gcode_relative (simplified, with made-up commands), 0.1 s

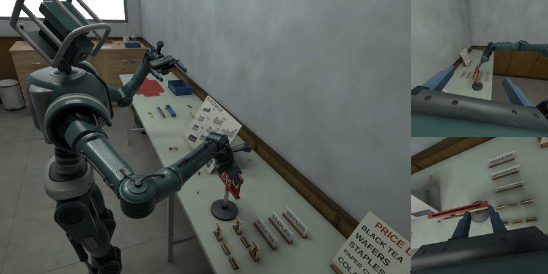R 540 -361 1058, 50 11 -86, 0 -99 -13, 40. L 443 97 1312, 19 -96 -18, -96 -15 -25, 110. Base. Camera 90 -999 1658, 38 78 -50, 91 -40 7

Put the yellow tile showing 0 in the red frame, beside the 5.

T1 G91 G1 X0.2 Y0.9 Z-1.7 A0.0 B0.0 C0.0 S37.6
